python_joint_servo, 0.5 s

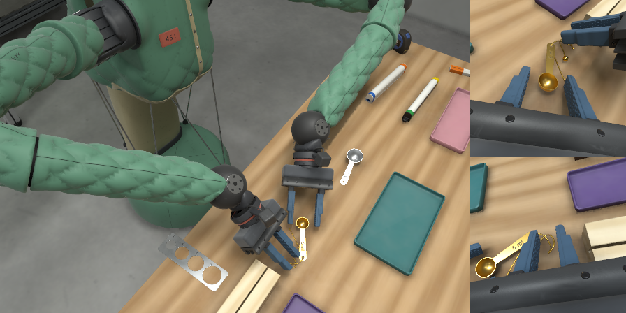R joints -48 125 35 121 -142 40 89, 811 -321 28, 79 9 -61, 12 -99 0, 24. L joints 95 22 -102 107 -137 35 60, 779 -223 20, 50 -69 -53, -81 -58 0, 49. Torso joints 486. Camera 933 -642 782, -40 47 -79, 75 66 1
right.servo_j([-0.837, 2.190, 0.607, 2.118, -2.487, 0.696, 1.557])
right.gripper.move(0.024)
left.servo_j([1.666, 0.380, -1.772, 1.871, -2.391, 0.612, 1.053])
left.gripper.move(0.049)
torso.move(0.486)

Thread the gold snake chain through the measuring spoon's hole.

right.servo_j([-0.683, 2.182, 0.556, 2.162, -2.347, 0.697, 1.475])
left.servo_j([1.760, 0.416, -1.763, 1.923, -2.286, 0.625, 1.031])
